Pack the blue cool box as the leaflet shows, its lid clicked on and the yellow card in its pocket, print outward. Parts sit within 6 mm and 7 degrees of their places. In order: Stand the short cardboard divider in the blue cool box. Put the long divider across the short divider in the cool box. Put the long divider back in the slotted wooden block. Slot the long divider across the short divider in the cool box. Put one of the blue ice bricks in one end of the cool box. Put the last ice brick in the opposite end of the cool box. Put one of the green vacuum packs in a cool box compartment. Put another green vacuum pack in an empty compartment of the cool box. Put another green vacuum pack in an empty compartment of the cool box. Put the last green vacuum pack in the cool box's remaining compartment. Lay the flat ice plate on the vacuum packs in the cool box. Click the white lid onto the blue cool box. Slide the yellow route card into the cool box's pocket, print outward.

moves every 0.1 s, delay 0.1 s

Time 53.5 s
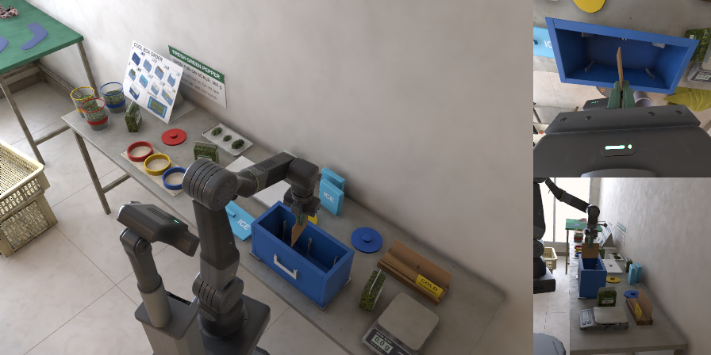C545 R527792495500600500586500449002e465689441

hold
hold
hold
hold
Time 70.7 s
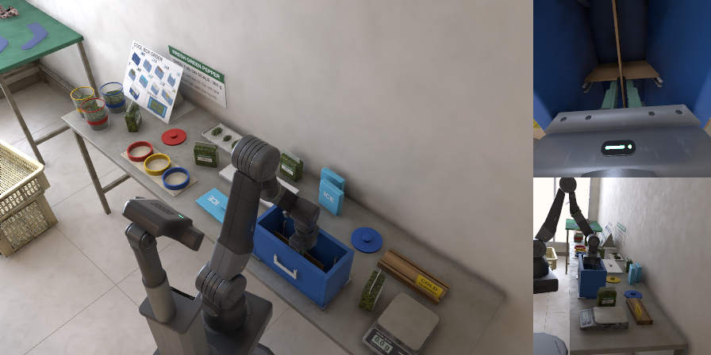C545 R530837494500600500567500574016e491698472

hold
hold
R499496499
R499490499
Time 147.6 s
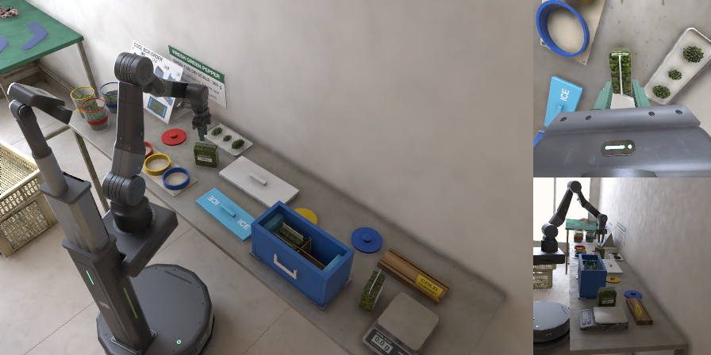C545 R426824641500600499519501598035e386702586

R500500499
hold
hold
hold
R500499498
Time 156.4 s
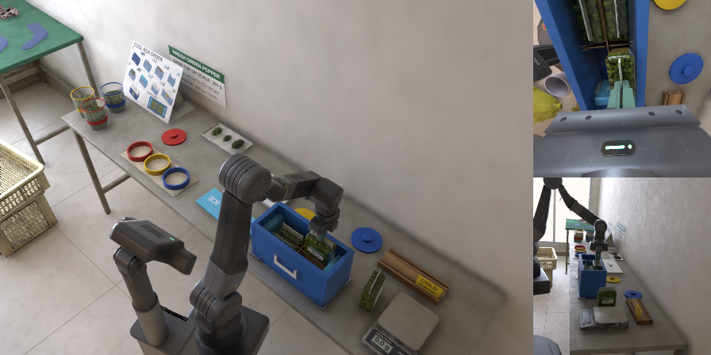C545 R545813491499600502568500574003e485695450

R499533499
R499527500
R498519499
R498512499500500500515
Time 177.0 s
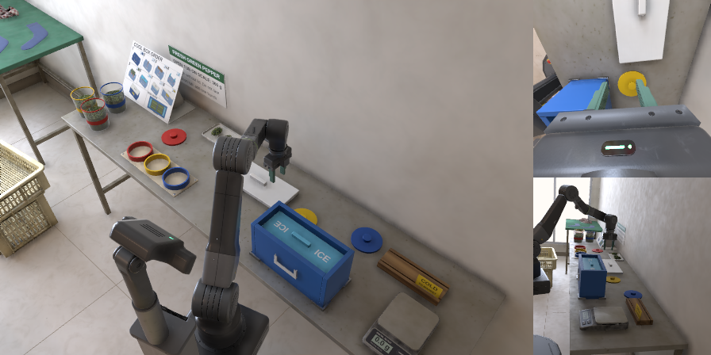C545 R507810569500600499567501575050e474713491

R487527548
R489540539
R493549525
R497551512
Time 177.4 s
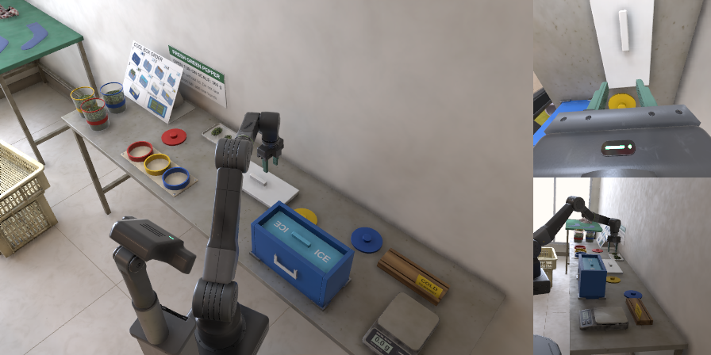C545 R500822591500600499567501575050e472730509

R499540503
R500526499
R501512498501499500500
hold
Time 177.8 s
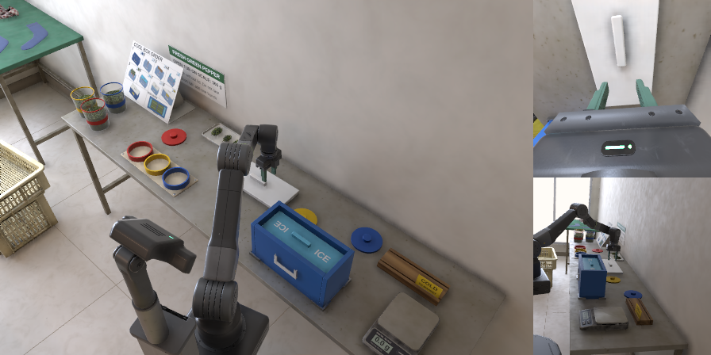C545 R499840594500600499567500575050e472740516

R500499499
R500499499
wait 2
R501499498
hold
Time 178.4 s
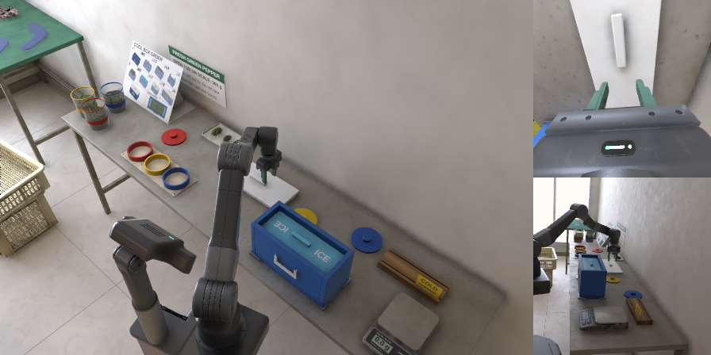C545 R500841594500600500566500575050e472740516

R501498499
hold
hold
hold
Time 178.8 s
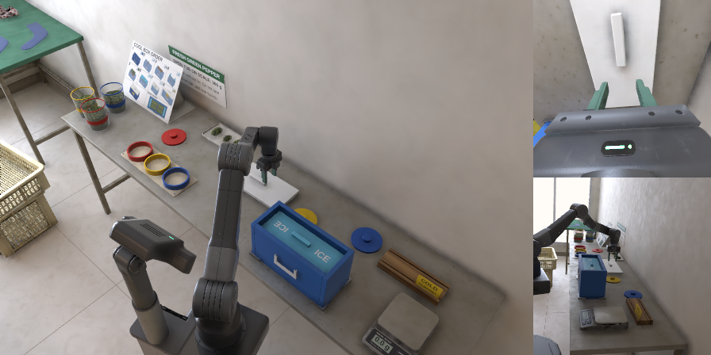C545 R500841594500600500566500575050e473740516

R495503503
R489507509
R482511516
R478514519
R479518518
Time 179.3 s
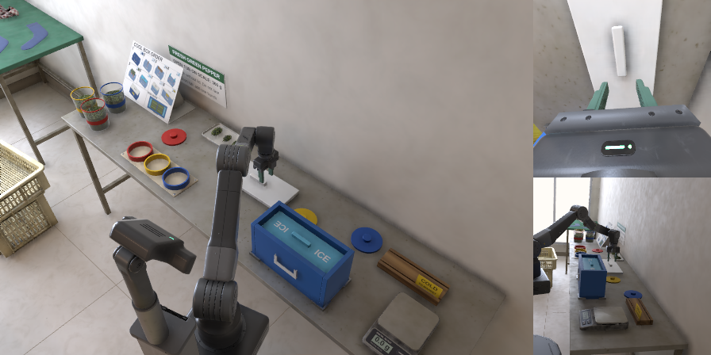C545 R495844598500600500566500575050e470744519

R484519514
R491518508
R496514502501499500460
R499509499501499500460
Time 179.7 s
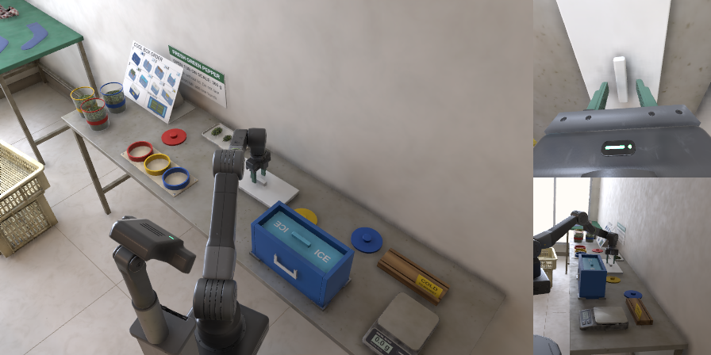C545 R488852605500600499566500575050e466754524

R500503498500500500460
R501500499
R501499499500500501462
hold
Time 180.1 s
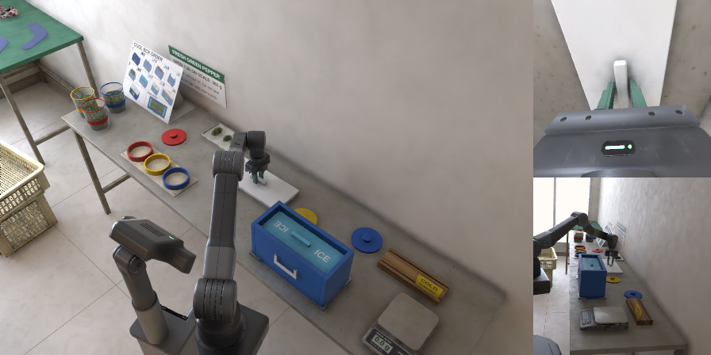C545 R487855605501600500565500576019e466755524

hold
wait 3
R501490499
R501478499
R500461499
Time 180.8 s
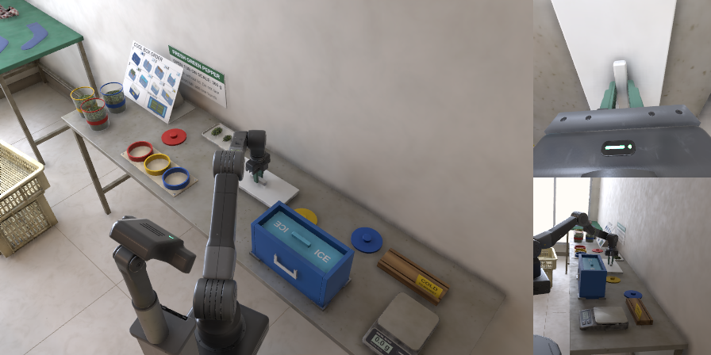C545 R488853605500600499565501576020e466755524

R500448498
R500440497
R502439494
R505441486
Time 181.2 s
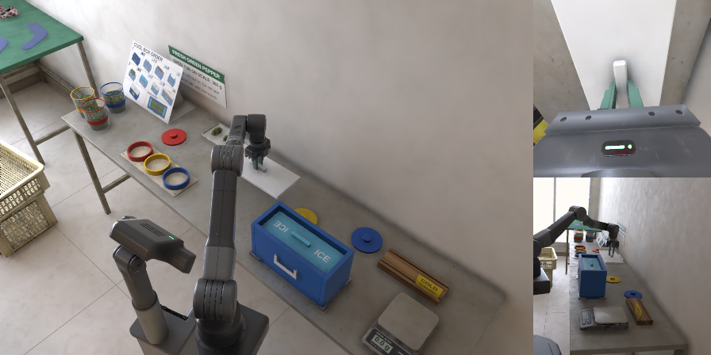C545 R488830604500600500565500576020e466745519

R509445476
R513454464
R516465455500501500500
R519477447
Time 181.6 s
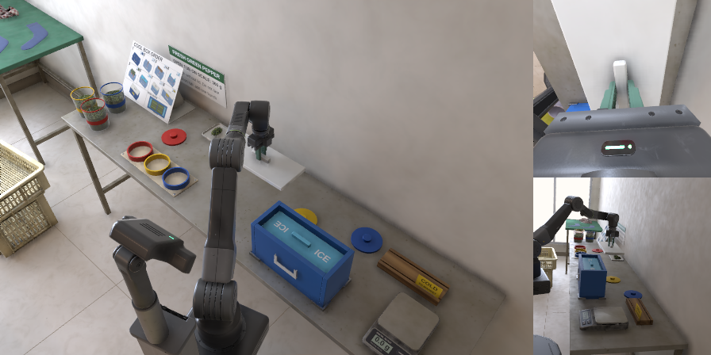C545 R492809592500600500565500576020e468728508

R520487443
R521494442
R521498442
R521498442500501499500
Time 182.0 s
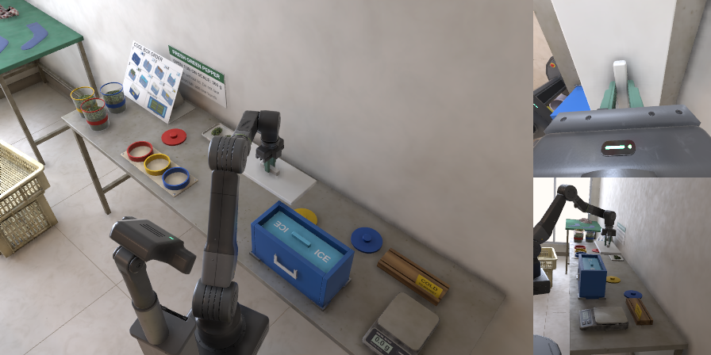C545 R502804568500600500566500575020e471711490

R520498442
R520498442
R520498442
R520498443499501500500
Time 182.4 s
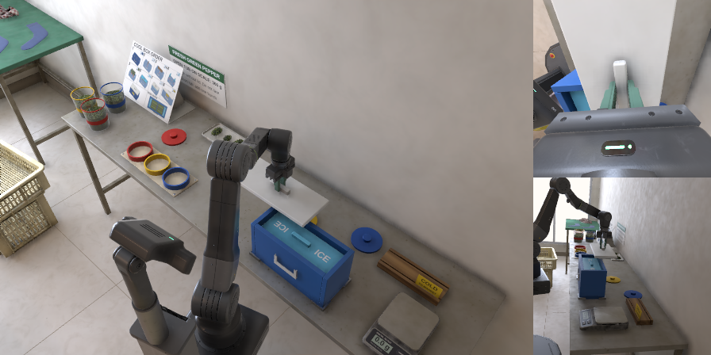C545 R511804542500600501567499575020e473701472

R520498443
R521498442
R520498443
R519498445
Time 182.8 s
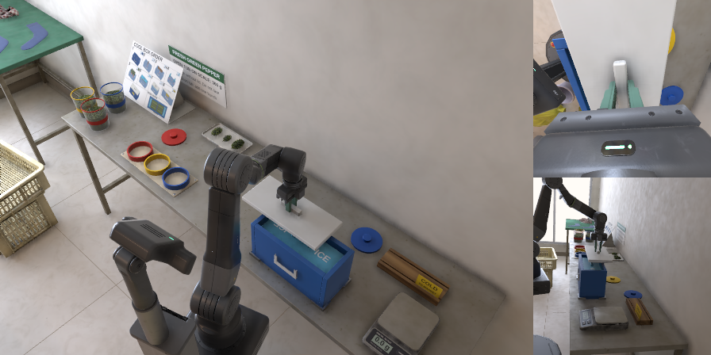C545 R521804517500600500567500574020e474695457

R518498450
R513498462499501500500
R509498475
R504499488
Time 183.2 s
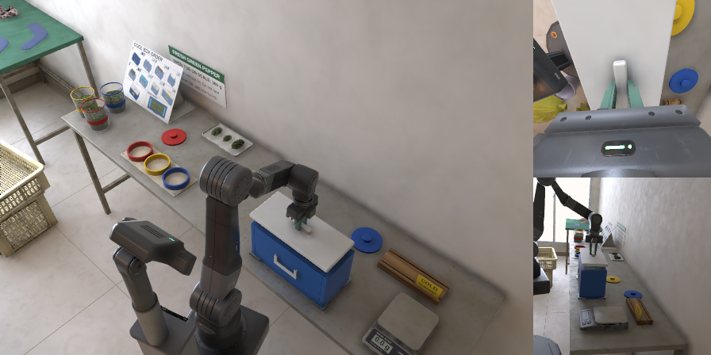C545 R527804498500600500568500573020e473692445

hold
hold
hold
R500498500
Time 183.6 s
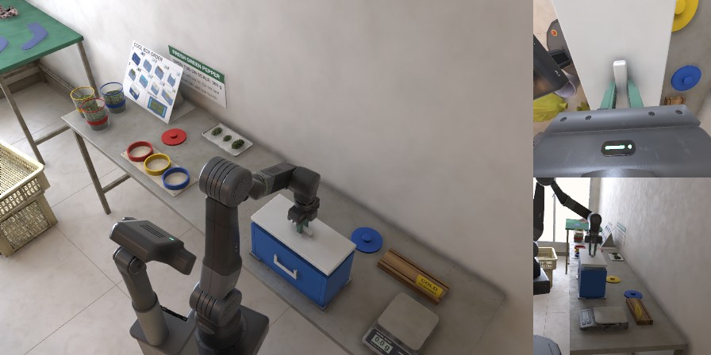C545 R528804496500600499568500573020e473691444

R500502500
R500508500
R499511500
R499509500
R499508500
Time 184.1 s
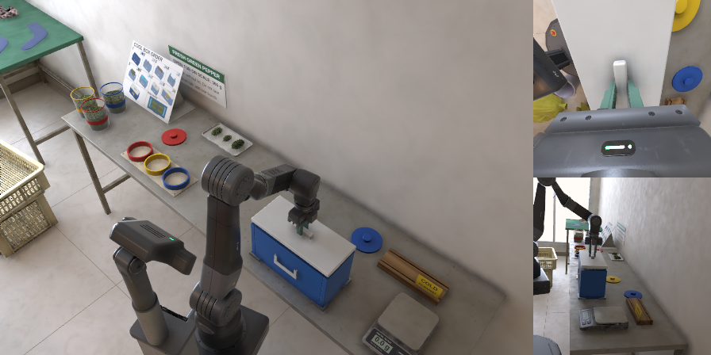C545 R528807496500600499568500573020e475692446

R499508499
R500507499
R500511499
R500512499
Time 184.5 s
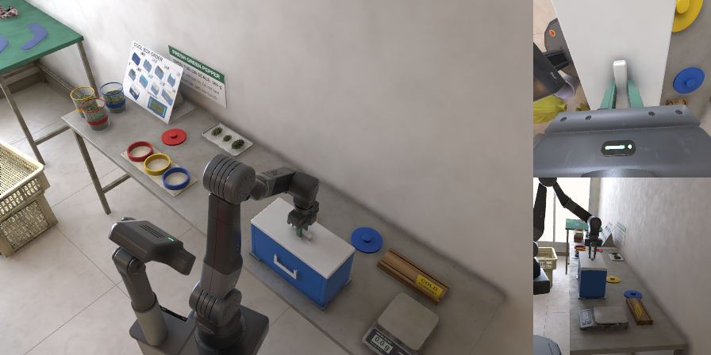C545 R528809496500600500568500574020e476692448

R501512499500500500500
hold
hold
R500508499
R500504499
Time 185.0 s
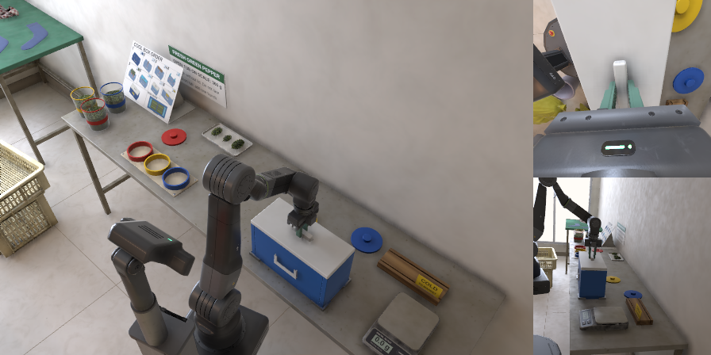C545 R528809496500600500568500574020e476692448

R500500499
R500496499
hold
R501495499
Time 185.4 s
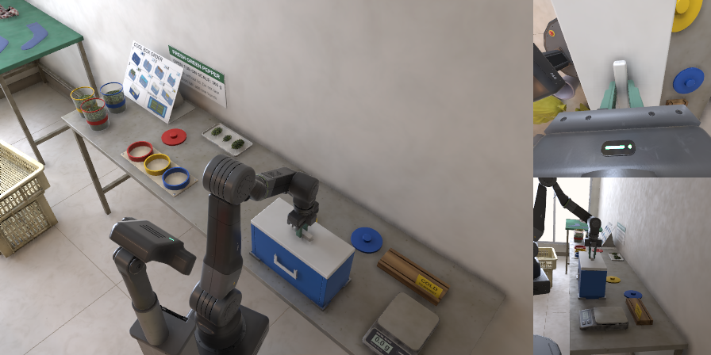C545 R528809496500600500568500574020e475692447

hold
hold
R501497499500500500520
R501498499
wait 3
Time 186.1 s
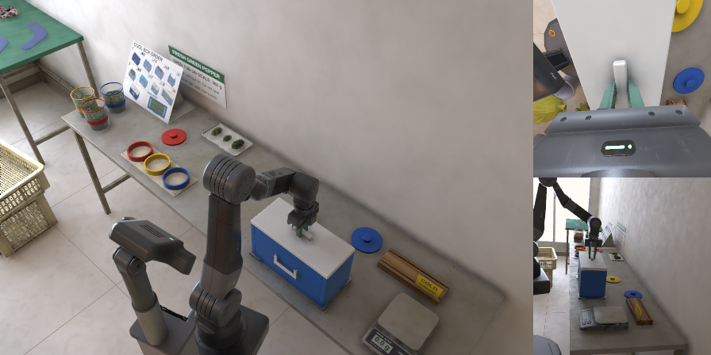C545 R528809496500600500568500574032e475692447

R499500500
hold
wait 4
R498500500
hold
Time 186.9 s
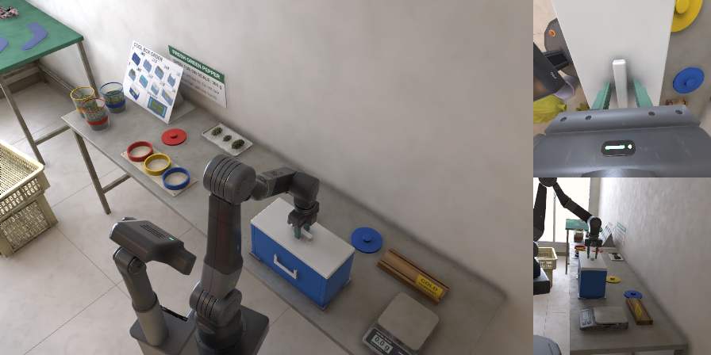C545 R528809496500600500568500574040e475692447

hold
hold
R499490499
R501479499
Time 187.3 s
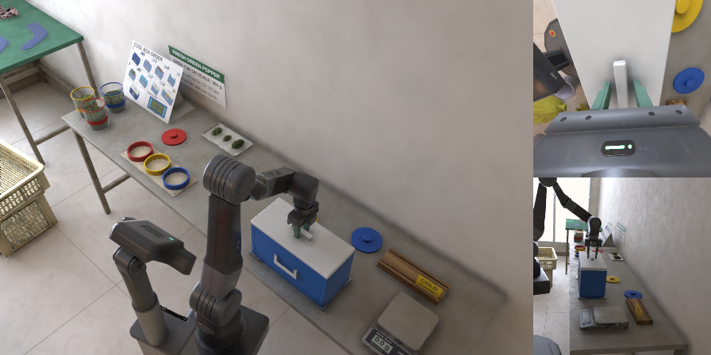C545 R528809496500600500568500574040e475692447

R510467497500504500500
R522463494500509500540
R538478489500516500540
R552499485500521500540
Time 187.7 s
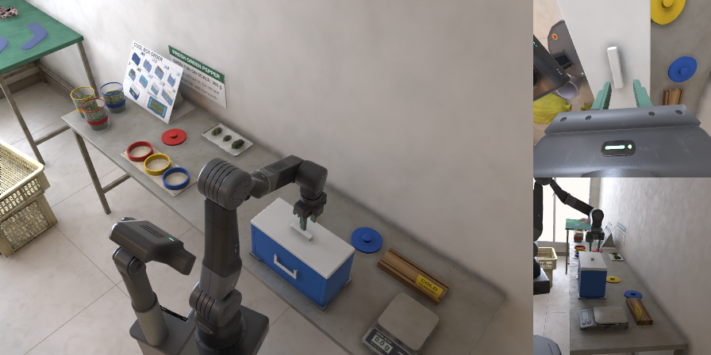C545 R535795495500600500575500567040e473691442

R558511484500523500540
R558513484500524500540
R558513484499524499534
R558514484499524499500
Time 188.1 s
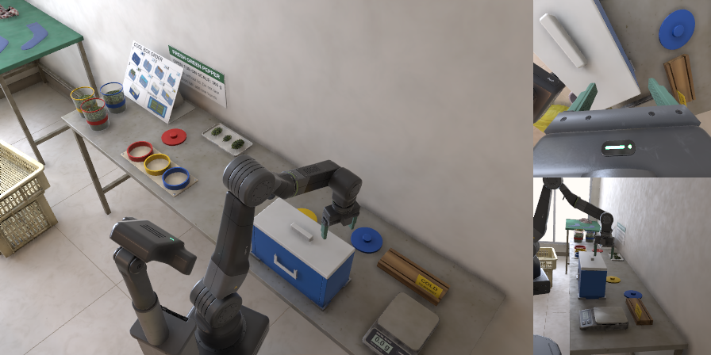C545 R560799488500600500593500536104e487695448

R558514484500524499500
R558514484500524499500
R557514484500523499500
R557513484500523499500
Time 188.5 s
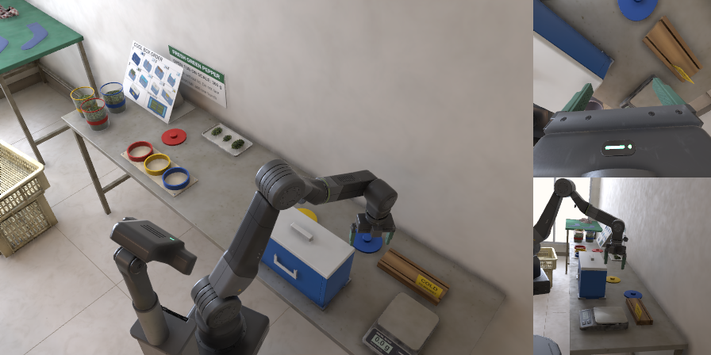C545 R587806481500600500600500500110e506703453

R557513484500524499500
R556513484500524500500
R556513484500523500500
R556514484500523499500
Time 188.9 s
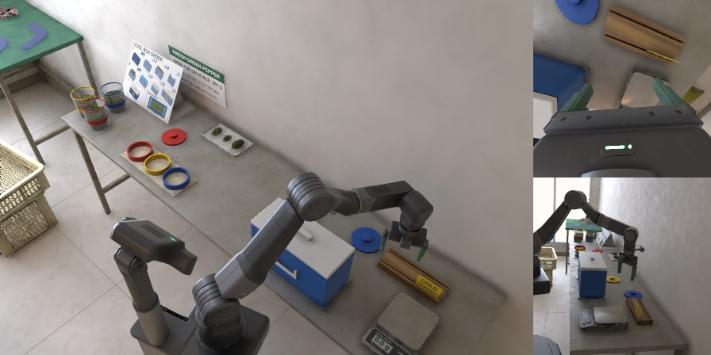C545 R613812475499600500593501464110e526717455

R553521485500522499500
R547529487500520499500
R534539490500514499500
R521545494500509499500
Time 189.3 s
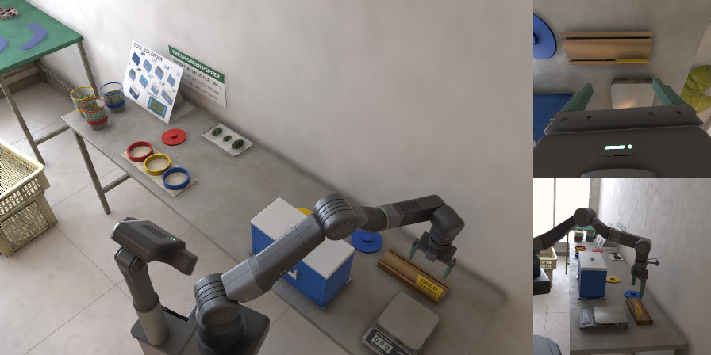C545 R636823469499600500577500437110e545737455

R509538498
R502525499500501499500
R499511499
hold
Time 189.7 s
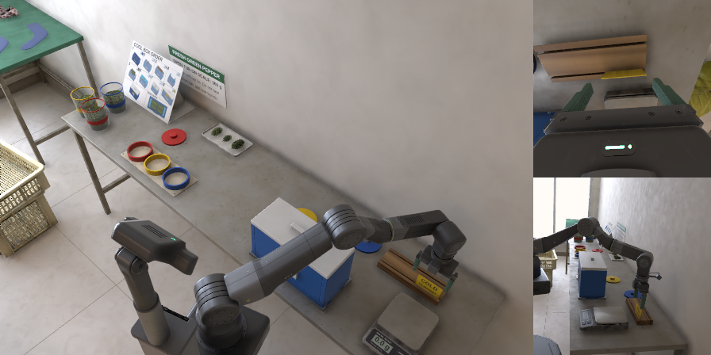C545 R640838468500600500574500432110e552749456

hold
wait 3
R498498500
hold
hold
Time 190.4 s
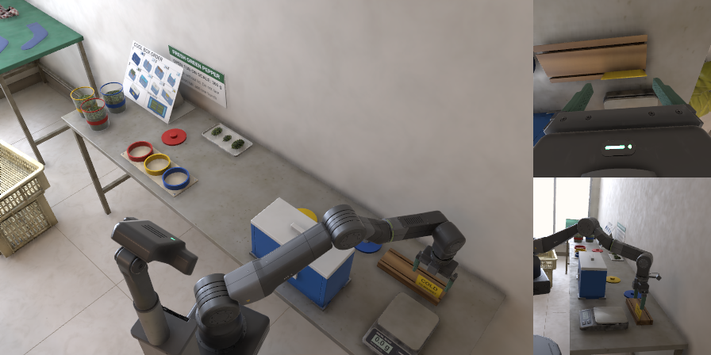C545 R640838468500600500574500432110e552749456

hold
R500506498
R501514497
R501518498
R500516499
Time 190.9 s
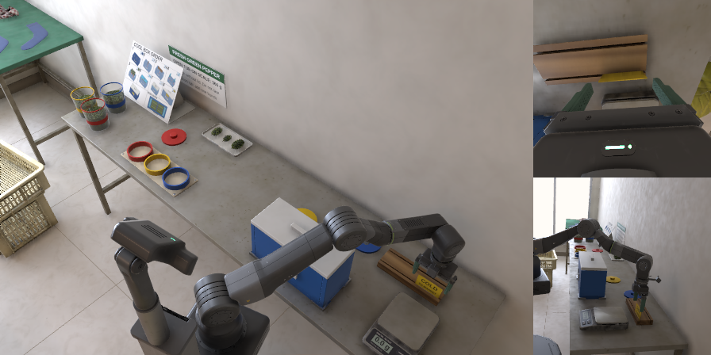C545 R640842467500600500574500432110e553751456

R499508500500500500500
hold
hold
R499499499500500500480
hold
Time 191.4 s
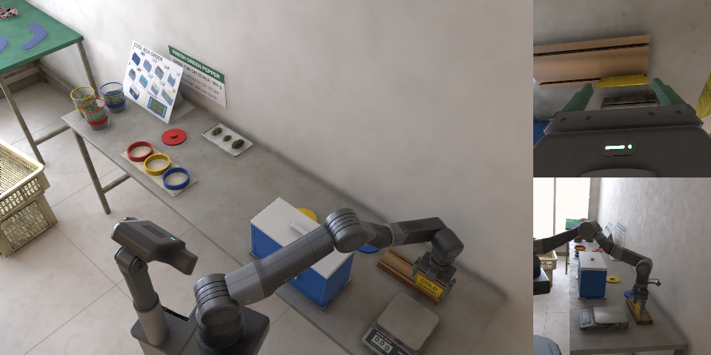C545 R640846467500600500574500433110e554754456

hold
R498499500
hold
hold
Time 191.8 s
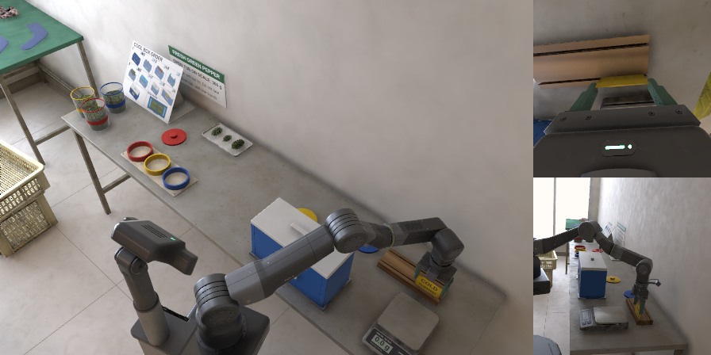C545 R640846467500600499574500433092e554754456

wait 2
R499489499
R499476499
R499460499
R498447500
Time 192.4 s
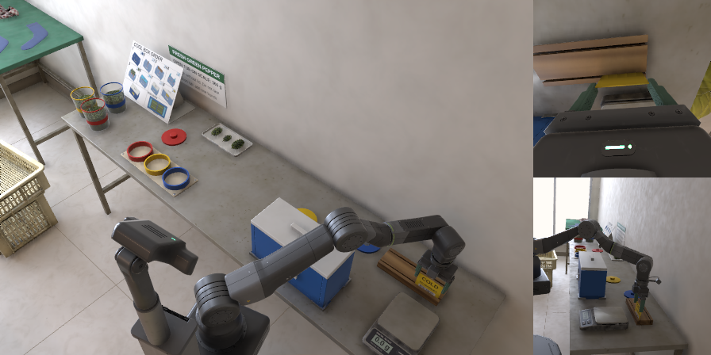C545 R640841467500600500574500433092e553752456

R498439500
R496437500
R488439500
R478442501501500499500
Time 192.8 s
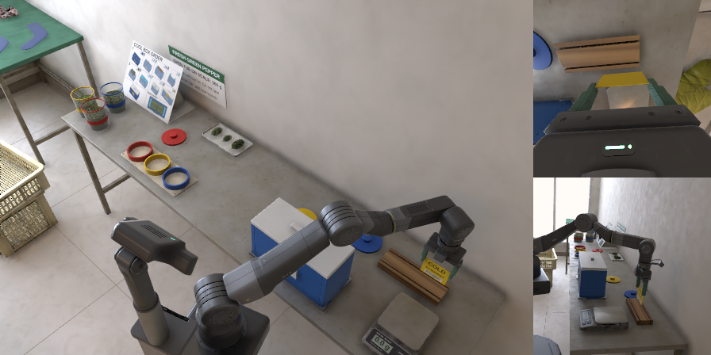C545 R640816467500600500574500433092e549743454

R465450503
R454460504502500499500
R445473505502500498500
R439485504502500498500
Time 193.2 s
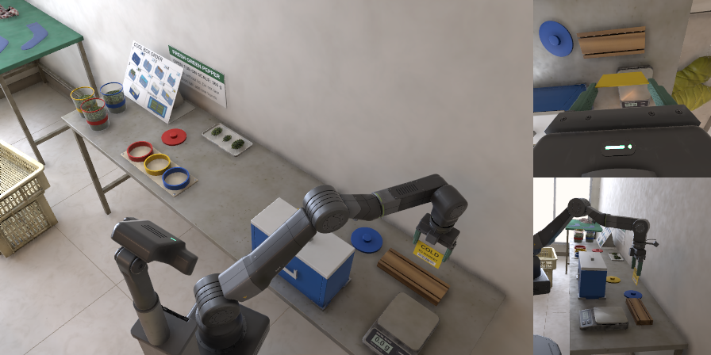C545 R626794468501600502574500433092e534723452

R437493505502500498500
R437497505503500498500
R437499505503500499500
R436499504502500499500
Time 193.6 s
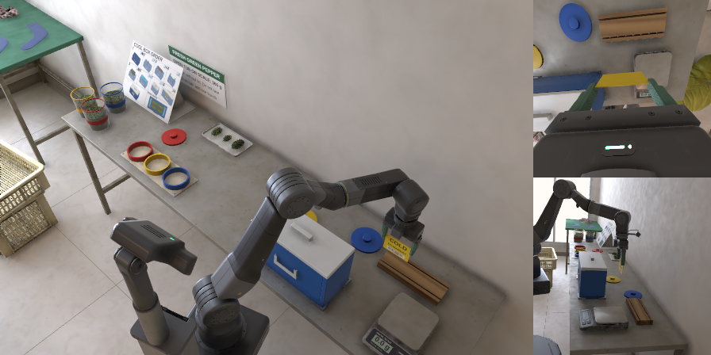C545 R599790470505600505574500433092e510703447

R436499505502500498500
R436498505502500498500
R437498505502500499500
R437499505503500499500
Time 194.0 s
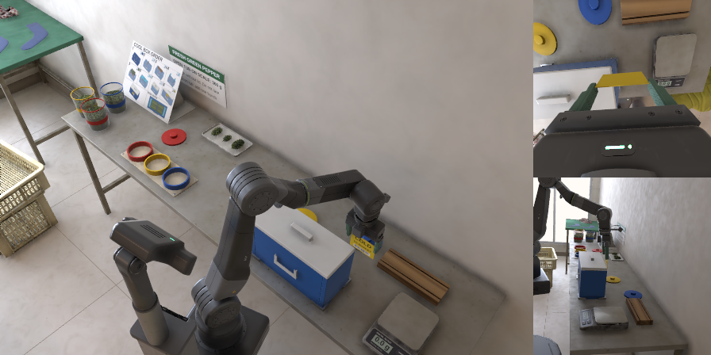C545 R571790472509599509574499432092e486693440

R437499505503500498500
R437498505502500498500
R437498505502500498500
R438499505503500499500
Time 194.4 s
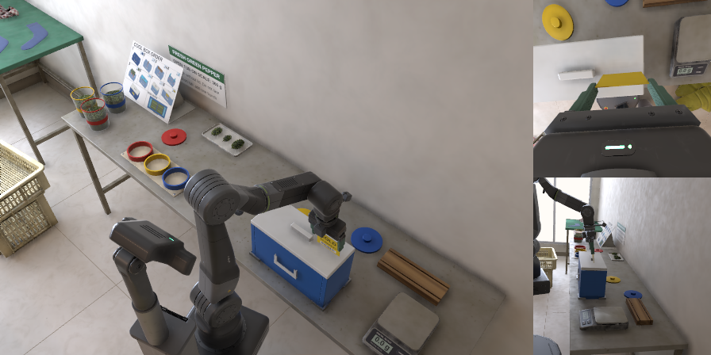C545 R543790474512599512573499432092e464689428

R438499505503500499500
R441502506502500499500
R458516505501500499500
R477532505501500500500
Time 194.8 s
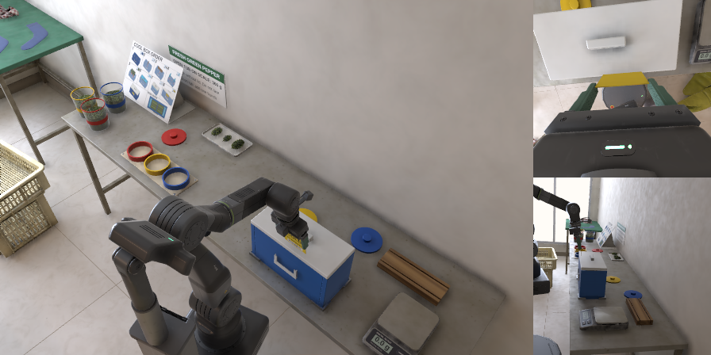C545 R516790476515598516573500432092e449690408

R493541506
R501542505
R503534504
R502524503
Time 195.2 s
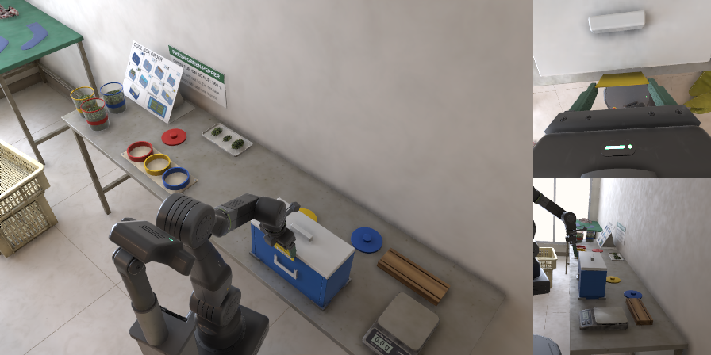C545 R510806478515597517573500432092e455689415

R501513501
hold
hold
hold
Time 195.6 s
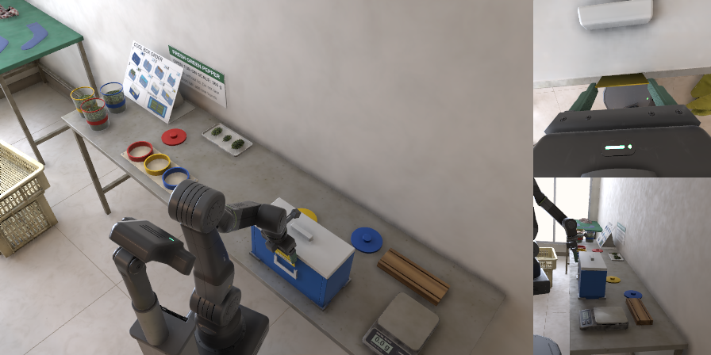C545 R511813478515597517573500432092e459689422

hold
hold
R501500501
R502501501
hold
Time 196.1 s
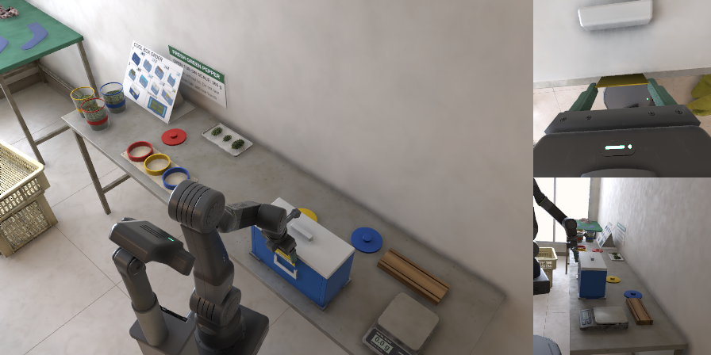C545 R511813478515597517573500432092e459689422

hold
hold
R501505501
R502510502500499500500
R502511502
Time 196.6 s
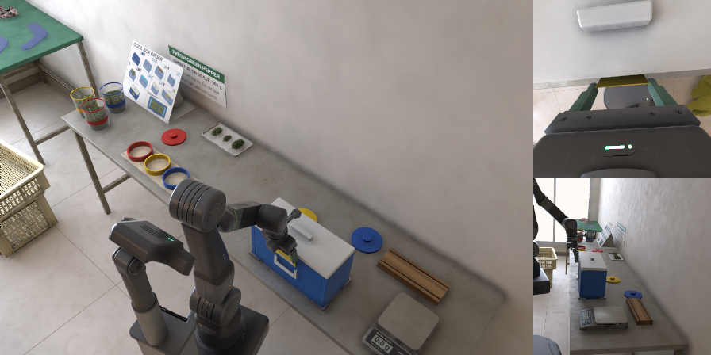C545 R512814479515597517573500432092e460689424

R501511502499500500500
R501511501499500501500
R501511501498500502500
R501512501497500502500
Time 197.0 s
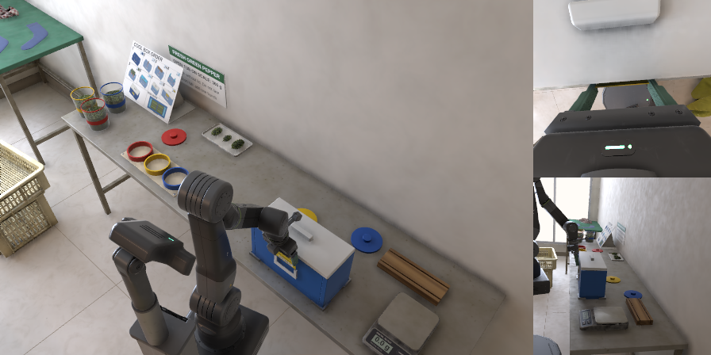C545 R512819479514598516574500433092e464689431

R501513502497500503500
R501513501498500503500
R501512500498500502500
R500511500
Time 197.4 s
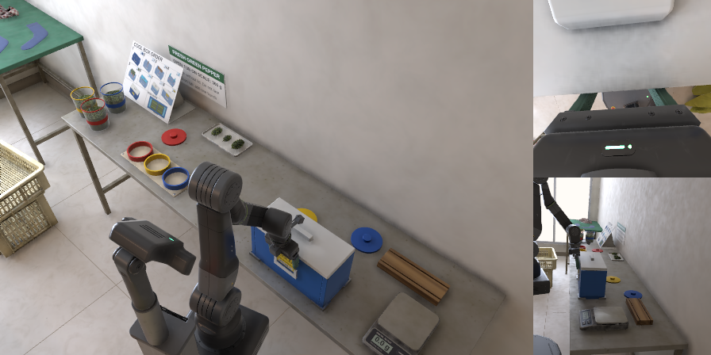C545 R513825480510599512574500433092e469690439

R499509500
R499506500
hold
hold
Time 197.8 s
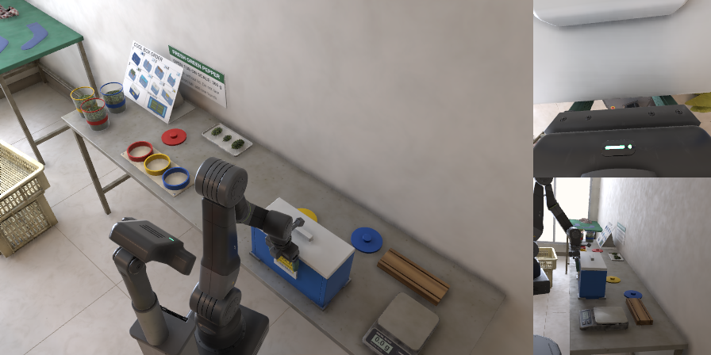C545 R513829480510599511574500432092e471691444

hold
R500500500500500500518
hold
hold
hold
